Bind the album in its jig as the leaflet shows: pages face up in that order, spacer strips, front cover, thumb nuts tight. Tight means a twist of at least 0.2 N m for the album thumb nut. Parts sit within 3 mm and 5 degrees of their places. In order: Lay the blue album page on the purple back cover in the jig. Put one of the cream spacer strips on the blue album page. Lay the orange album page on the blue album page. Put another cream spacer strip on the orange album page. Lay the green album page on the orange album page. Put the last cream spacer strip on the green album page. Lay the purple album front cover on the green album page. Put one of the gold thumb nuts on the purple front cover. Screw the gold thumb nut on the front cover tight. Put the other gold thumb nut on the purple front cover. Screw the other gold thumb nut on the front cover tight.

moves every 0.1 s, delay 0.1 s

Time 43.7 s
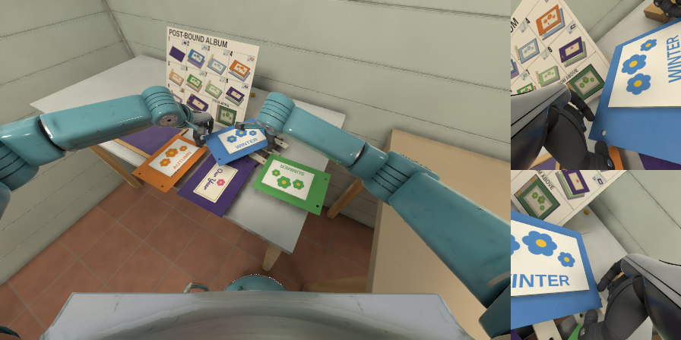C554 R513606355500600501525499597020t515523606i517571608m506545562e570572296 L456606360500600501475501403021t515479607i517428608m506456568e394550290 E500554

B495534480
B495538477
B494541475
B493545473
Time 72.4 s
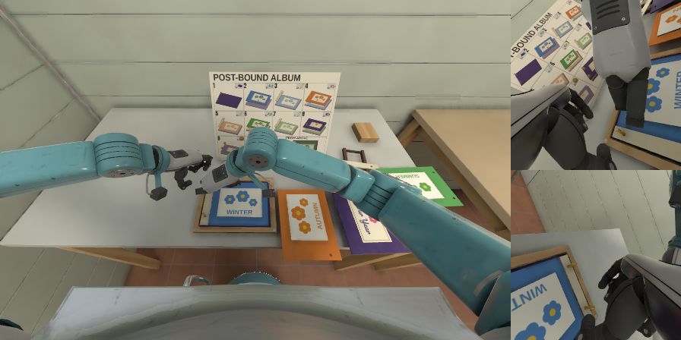C554 R475610313489595529406500466029t516516607i516577608m506543574e569581292 L457608319501600503435503424029t516484607i516423608m506456574e375549270 E500554

R543500504495470498500 L532501472499526500500
R543500504495470497500 L533502472499525500500
R542500504496469496500 L533502473499525500500
R542500505497469495500 L532501473499525500500
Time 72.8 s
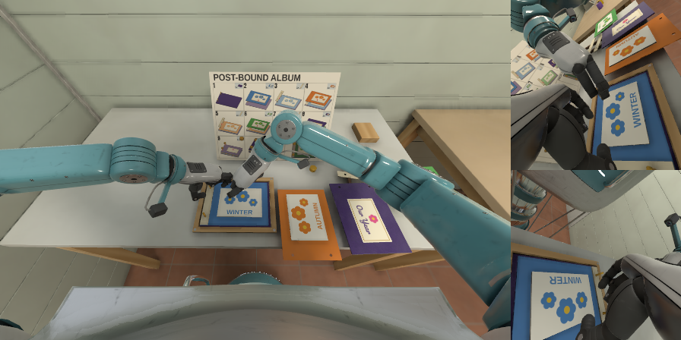C554 R493610314482597517429499429029t516516607i516577608m506543574e578575294 L471609308501600502411502454029t516484607i516423608m506456574e380550277 E500554

R542501504497469495500 L532501473500525500500
R542501503498469495500 L532501472500525500500e526499526
R542501504498469495500e503482509 L532501472499525500500
R542501504499469494500e505472511 L532501473499525500500
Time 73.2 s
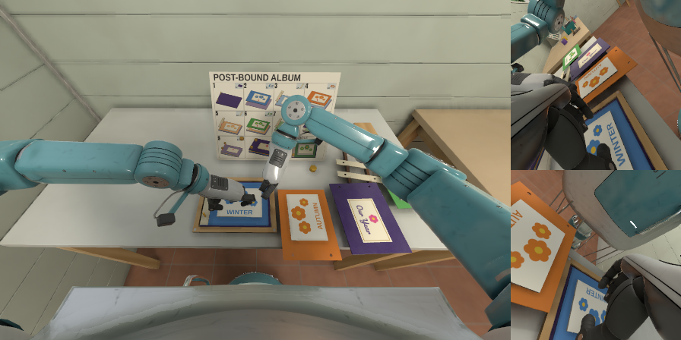C554 R511610315483598506467500406029t516516607i516577608m506543574e580570296 L485609296501600501401501489029t516484607i516423608m506456574e390550287 E500554

R542500504500470494500e507466510 L533501473499526500500
R542500503500470494500e508466509 L533501472500526500500
R542501503500470495500e508467507 L532501472500525500500
R541501503501470495500e508467505 L532501472500525500500
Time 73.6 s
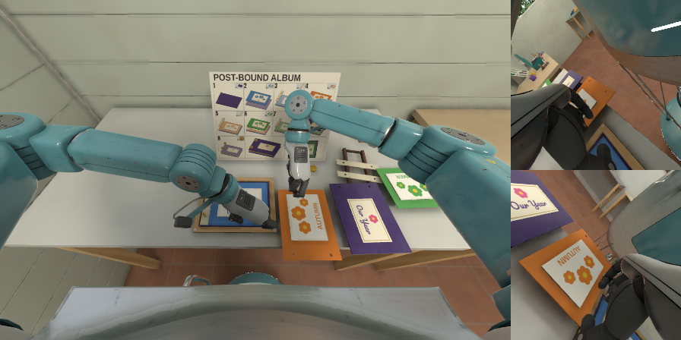C554 R531610316490600498517500401029t516516607i516577608m506544574e584554301 L501610283501600500405501532029t516484607i516423608m506456574e410550300 E500554

R540500502502470495500e509466503 L531501473500524501500
R538500502502472495500e509469501 L528502475500522501500
R535500502502475496500e509473499 L525501479500519500500
R527499502502480497500e509482497 L519500484499515499500
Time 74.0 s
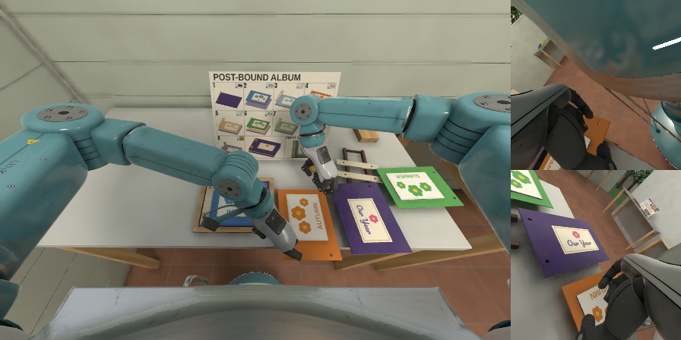C554 R546610317497600498552500415029t516516607i516577608m506544574e587543302 L512610273500600500419499559029t516484607i516423608m506456574e425551304 E500554

R519499500501485498500e508491497 L513500488500510500500
R510500500501492499500 L507500494500505500500
L503500499500502500500
hold
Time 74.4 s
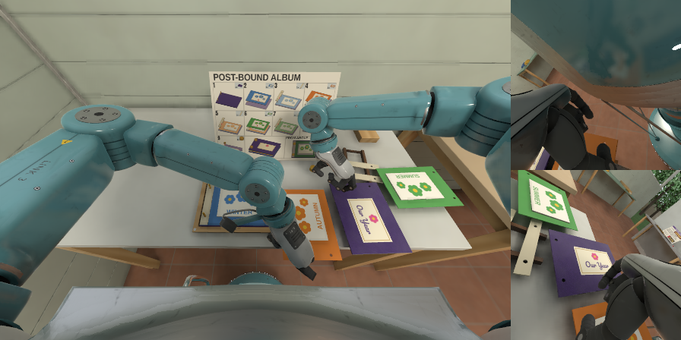C554 R555610318500600500570500428029t516516607i516577608m506544574e591538300 L518610268500600500430500571029t516484607i516423608m506456574e435553305 E500554

hold
R498510499 L500510501
R497520498 L501520502
R497526498 L502526502
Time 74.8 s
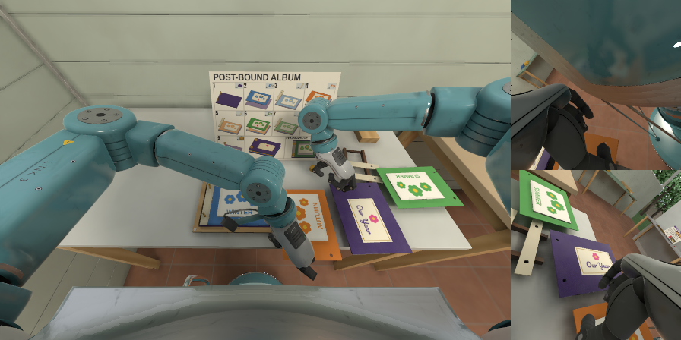C554 R555612318500600500570500428029t516516607i516577608m506544574e590539300 L518612268500600500430500572029t516484607i516423608m506456574e435553305 E500554

R498527498 L502527502
R499524499 L501524501
R500518500 L500518500
R500510500 L500510500
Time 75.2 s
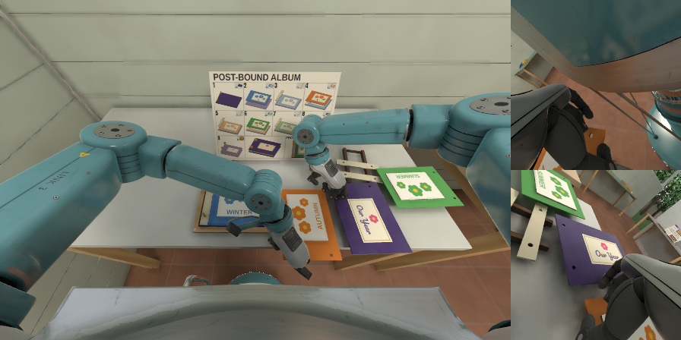C554 R554622317500600500570500428029t516516607i516577608m506544574e588545301 L519622268500600500430500571029t516484607i516423608m506456574e436560303 E500554

hold
hold
hold
R497500497t501504499i501494500 L503499503500499500500t501494500i501506500
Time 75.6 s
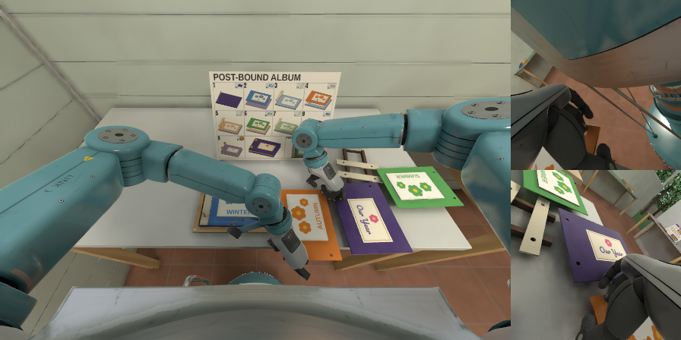C554 R554625317500600500570500428029t516516607i516577608m506544574e588547301 L519625268500600500430500571029t516484607i516423608m506456574e436562303 E500554

R495500495500499500500t501510499i501489500 L505499505t501489500i501511500
R496500496t502513499i501488500 L504500504t501489500i501512500
R498500498i501488500 Lt501492500i502512500
Rt499498500i500500499 Lt499502499i500501499
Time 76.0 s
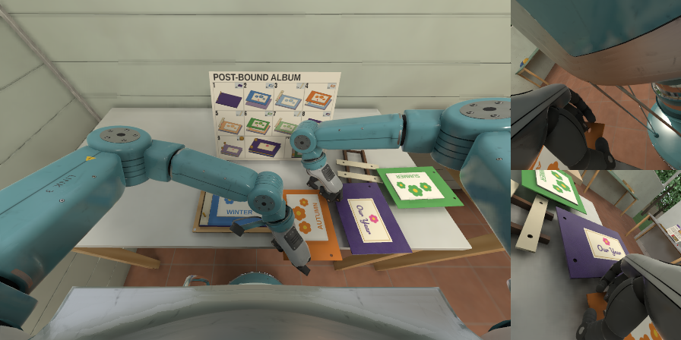C554 R552625316500600500570500429017t518524607i517568608m506544574e587547301 L520625270500600500430500571016t518475607i517432608m506456574e437562303 E500554

Ri500498498m500500499 L500501502t498503499i500501498m500500499
Rt498499499m500500497 Li500501498m500500497
R499501499t499503499i501496499 Lt499498499i500504499
R499500499m500500497 L500499502m500500497
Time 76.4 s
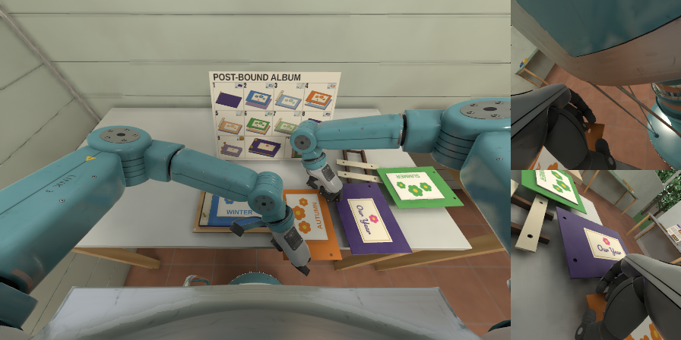C554 R552625316500600500570500429018t518522606i517567608m506544571e587547301 L520625270500600500430500571018t517477606i517433607m506456572e437562303 E500554

R499494499m500500497 L501494502m500500497
R499488499500501500500 L499488502500501500500m500500497
R498483498500505500500e503488500 L493483506500504500500
R497482497500509500500 L485482510500508499500m500500498
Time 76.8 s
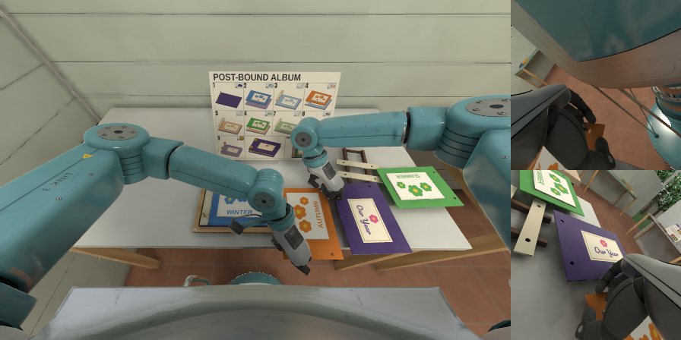C554 R552622315500600500569500428017t518523607i518567608m506544569e588546301 L519622270500600500431500572016t517476606i517433608m506456569e437560303 E500554

R495487496499513500500t498501499m500500499 L477487516501513499500
R494493495499516500500 L472493519500517500500
R493497493499518500500 L471496521500518501500
R492498493500519500500 L471497522500518500500e487493500
